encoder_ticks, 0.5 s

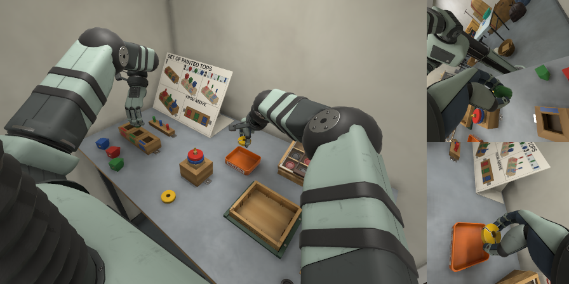R joints 107 -10 50 54 30 -15 -45, 627 102 116, 0 0 -100, 79 61 0, 41, tips 13 13 104, 20 67 105, 5 66 105, -8 36 47. L joints 120 18 -18 57 46 -104 136, 442 434 181, -1 -1 -100, 86 51 -2, 18, tips 12 -24 104, 17 -56 105, 3 -53 105, -10 -50 102. Torso joints 756. Base. Camera 81 -111 577, 65 42 -63, 54 -84 0
3265,1936,2619,2662,2388,1877,1532,41,13,13,104,20,67,105,5,66,105,-8,36,47,3417,2248,1841,2702,2570,868,3592,18,12,-24,104,17,-56,105,3,-53,105,-10,-50,102,756,0,0,2048

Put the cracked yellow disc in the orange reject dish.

3246,1936,2611,2662,2376,1892,1530,26,14,26,102,19,61,104,5,59,103,-8,36,47,3416,2248,1841,2701,2569,867,3593,3,13,-35,101,17,-45,101,3,-51,104,-10,-50,102,756,0,0,2048
